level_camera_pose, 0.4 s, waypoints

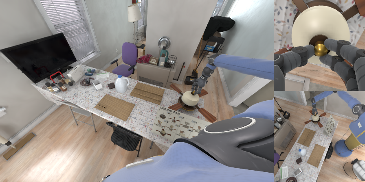R 604 711 671, 0 100 0, 17 0 99, 11, tips 0 -19 175, 15 18 177, -15 11 176. Base. Head -23 46. Camera 1698, 0 72 69, 100 1 0
R651678418500600500517500599011t500500500i500500500m500500500 B500500500 E500500

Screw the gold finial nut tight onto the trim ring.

R650677418499600499521501598000t500530484i500474489m500480491 E501500
